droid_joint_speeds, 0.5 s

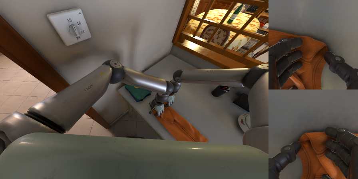R joints 85 40 -119 99 -59 -9 -77, 480 -236 25, -1 0 -100, -71 -70 1, 40, tips 0 -30 145, 23 28 147, 0 28 147, -23 28 147. L joints 80 -17 -115 74 -66 -4 48, 402 -149 23, 1 0 -100, 70 71 0, 36, tips 0 27 145, 23 -26 146, 0 -27 147, -23 -26 147. Torso joints 808. Base. Head 3 56. Camera 127 1 722, 56 3 -83, 5 -100 0

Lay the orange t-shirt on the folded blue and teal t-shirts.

[-0.03, -0.01, -0.01, -0.04, 0.02, 0.00, -0.02, 0.68, 0.000, 0.000, 0.000, 0.000, 0.000, 0.000, 0.000, 0.000, 0.000, 0.000, 0.000, 0.000, -0.01, 0.00, -0.01, -0.02, 0.01, 0.00, -0.01, 0.71, 0.000, 0.000, 0.000, 0.000, 0.000, 0.000, 0.000, 0.000, 0.000, 0.000, 0.000, 0.000, -0.001, 0.000, 0.000, 0.000, 0.00, 0.00]
